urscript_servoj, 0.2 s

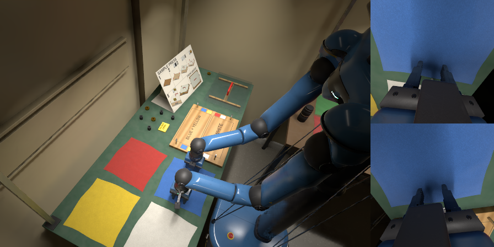R joints -39 23 64 0 -86 -52, 459 95 -6, 1 0 -100, 100 2 1, 48. L joints 9 4 90 0 -94 -98, 454 274 -7, 0 0 -100, -100 -2 0, 48. Torso joints 747. Base. Camera 345 702 1069, 20 -63 -75, -91 -40 9
servoj([-0.6866, 0.3942, 1.1220, -0.0004, -1.5095, -0.9091]) # right
rq_move(126) # right
servoj([0.1544, 0.0615, 1.5769, 0.0000, -1.6362, -1.7047]) # left
rq_move(126) # left
set_torso([0.747])
set_base([0.000, 0.000, 0.0000])

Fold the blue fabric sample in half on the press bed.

servoj([-0.6859, 0.3982, 1.1066, 0.0007, -1.4999, -0.9101]) # right
rq_move(153) # right
servoj([0.1543, 0.0631, 1.5693, -0.0003, -1.6311, -1.7047]) # left
rq_move(153) # left
set_base([0.000, 0.000, 0.0001])
